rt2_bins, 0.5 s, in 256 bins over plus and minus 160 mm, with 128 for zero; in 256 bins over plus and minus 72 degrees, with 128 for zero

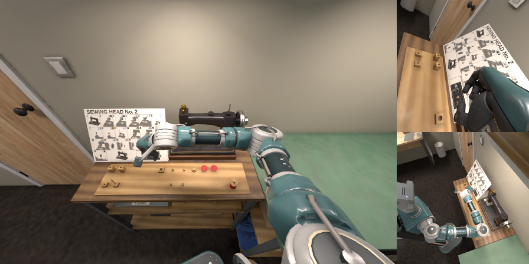R 528 47 179, 12 6 -99, 79 60 13, 8, tips 17 30 107, 18 64 108, 7 44 74, -10 40 66, -21 39 60. Base. Head -21 44. Camera 131 -32 653, 68 -25 -69, -35 -94 0

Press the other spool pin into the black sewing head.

0 135 218 95 128 130 120 234 128 128 128 128 128 128 128 128 128 128 128 128 128 128 128 128 128 128 128 128
